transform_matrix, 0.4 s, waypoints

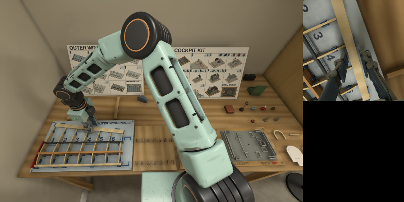R 345 430 893, 0 0 -100, 99 -13 0, 30. Base. Head -1 52. Camera -4 135 1535, 62 -1 -78, -1 -100 0
matrix: 0.125 0.992 0.001 0.345 0.992 -0.125 0.001 0.430 0.001 0.001 -1.000 0.893; gripper: 0.030
base: 0.000 0.000 0.000
head: -0.010 0.899

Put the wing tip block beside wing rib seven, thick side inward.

matrix: 0.193 0.981 0.004 0.362 0.981 -0.193 0.003 0.408 0.004 0.004 -1.000 0.987; gripper: 0.038
